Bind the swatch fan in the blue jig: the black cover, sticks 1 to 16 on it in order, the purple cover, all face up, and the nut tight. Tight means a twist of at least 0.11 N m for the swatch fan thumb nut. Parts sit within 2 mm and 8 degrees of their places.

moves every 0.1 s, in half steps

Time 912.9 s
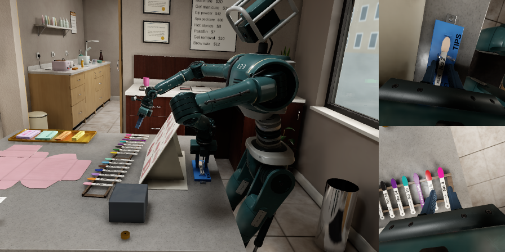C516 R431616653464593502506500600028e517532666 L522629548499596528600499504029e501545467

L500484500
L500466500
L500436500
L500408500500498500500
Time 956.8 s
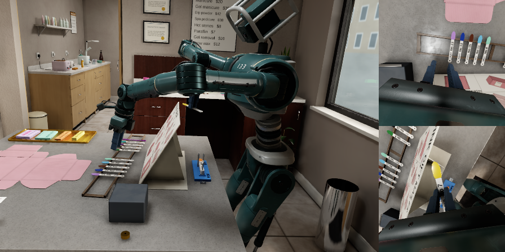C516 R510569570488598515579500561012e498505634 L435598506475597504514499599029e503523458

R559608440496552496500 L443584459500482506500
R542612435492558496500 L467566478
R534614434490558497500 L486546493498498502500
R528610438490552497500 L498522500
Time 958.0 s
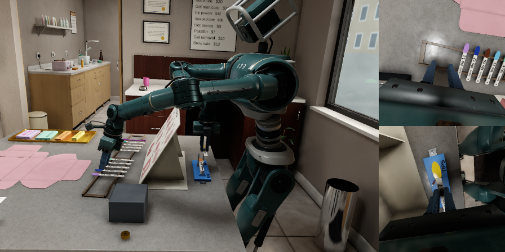C516 R522610549499599511600500505012e490530606 L427613500473596502506500600029e501533462

R487510489
R487512487
R491512491
R496510496
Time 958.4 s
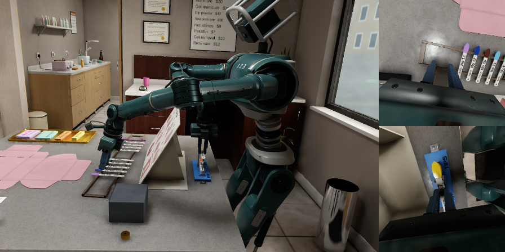C516 R520612547500599511600500504012e490532605 L427613500473596502506500600029e501533462

R498508498
R500508500
R500508500
R500508500
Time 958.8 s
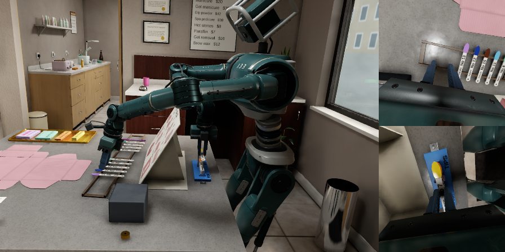C516 R520614547500599511600500504012e490533605 L427613500473596502506500600029e501533462

R500508500
R500508500
R500508500
R500506500
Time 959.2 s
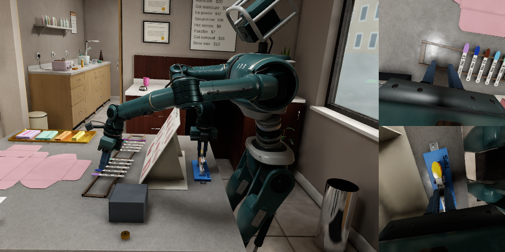C516 R520616547499599511600500504012e490534604 L427613500473596502506500600029e501533462

hold
hold
hold
R500508500
R500516500
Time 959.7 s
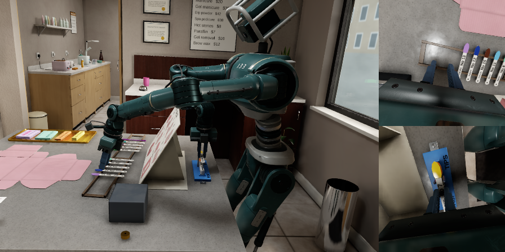C516 R520617547499599511600500504012e490534604 L427613500473596502506500600029e501533462

R500530500
R500538500
R500534500
R500524500
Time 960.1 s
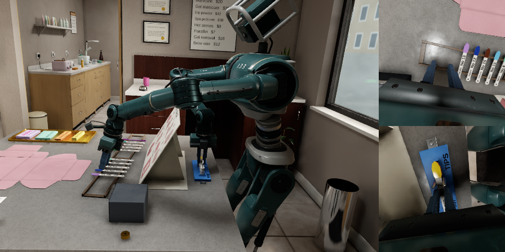C516 R520624547499599511600500504012e490539603 L427613500473596502506500600029e501533462

hold
R500504500500502500516
hold
R500500500500500500500
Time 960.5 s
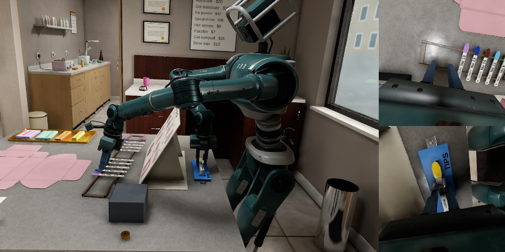C516 R520625547499599511600500503027e491540603 L427613500473596502506500600029e501533462

hold
R500496500
R500486500
R498470500
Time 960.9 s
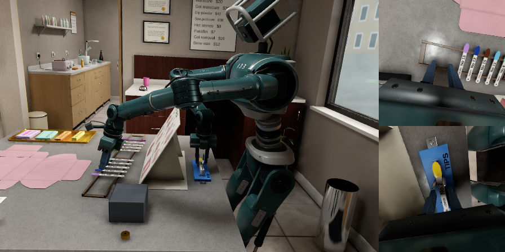C516 R520623547499599511600500504028e491539603 L427613500473596502506500600029e501533462

R498440502500498500500
R498412506500494500500
R499394520502482500500
R500386534504468500500
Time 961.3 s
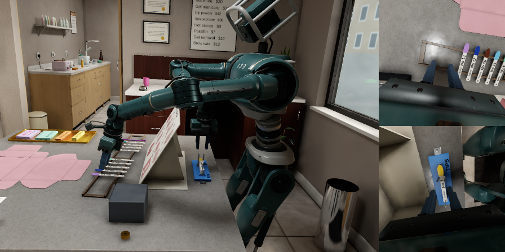C516 R520604550498599511599500513028e490529607 L427613500473596502506500600029e501533462

R499380544506456502500
R497378548506452502500
R493380551506450502500
R487382551506450502500
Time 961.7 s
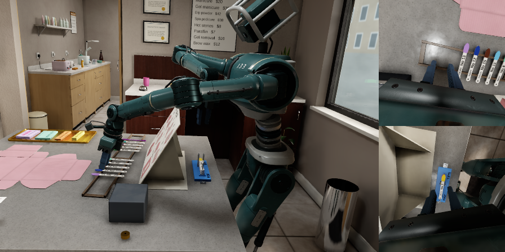C516 R519578560493599513589501546028e492512618 L427613500473596502506500600029e501533462

R465388548504450502500
R437402544502454500500
R404430534502462498500
R383460521500470498500e519508555
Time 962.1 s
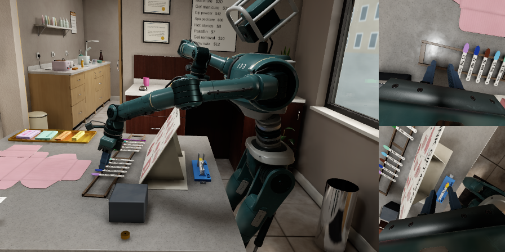C516 R504560568489599511571500570028e498504635 L427613500473596502506500600029e501533462

R372490510500480498500e508518532
R370512502500486498500e497526510
R370532498500488498500e488532495
R372544496498484500500
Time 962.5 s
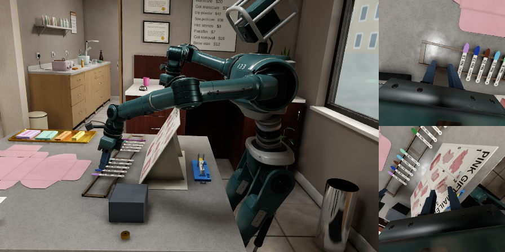C516 R478563569490599509563499578028e498509638 L427613500473596502506500600029e501533462

R377556493500480502500
R385566489502476504500
R389580487502472508500
R397590484503468510500
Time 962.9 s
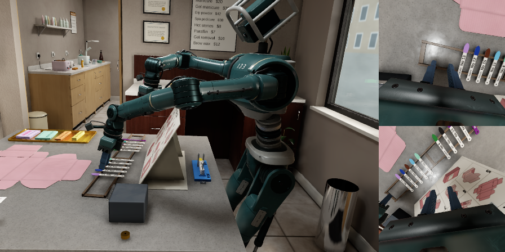C516 R454577567486599508548500588028e494518632 L427613500473596502506500600029e501533462

R407598484503464510500
R413604481503460510500
R417606481503460512500
R419608481503460512500
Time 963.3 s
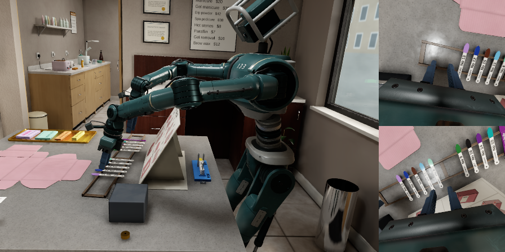C516 R436598564478597505522500597028e491529623 L427613500473596502506500600029e501533462

R429600480501466512500
R443592483501472510500
R467570490500482506500
R488546495
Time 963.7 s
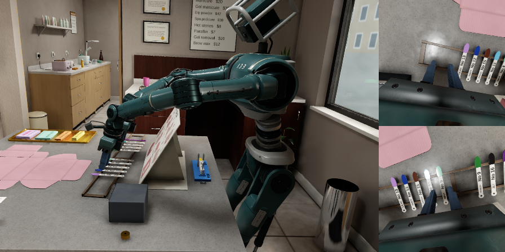C516 R426614562473596502506500600028e491540613 L427613500473596502506500600029e501533462

R496524496
hold
R500502500500500502500
hold
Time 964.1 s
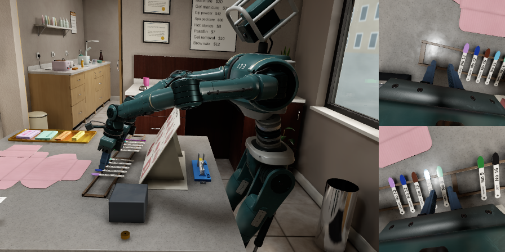C516 R426616562473596502506500600028e491542612 L427613500473596502506500600029e501533462

hold
hold
Re496482494
Re493468488
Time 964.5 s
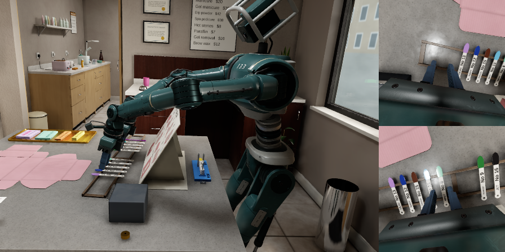C516 R426616562472596502506500600028e491541612 L427613500473596502506500600029e501533462

R500500500e495466488
Re495468484
Re497470486
R500500502
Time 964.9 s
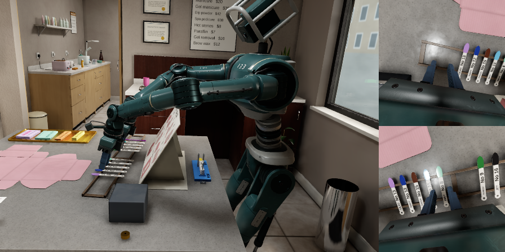C516 R426616561472596502506500600028e490534609 L427613500473596502506500600029e501533462

Re500488496
hold
hold
hold
R500502500
